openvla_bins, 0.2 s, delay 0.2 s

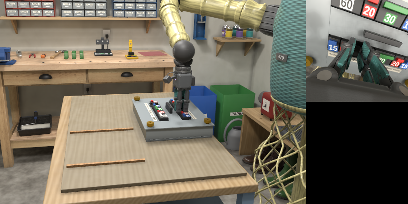R 116 21 1354, -1 95 30, -19 -30 94, 18. Base. Camera 528, 2 -95 -31

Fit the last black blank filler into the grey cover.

128 125 127 128 128 128 60 128 128 128
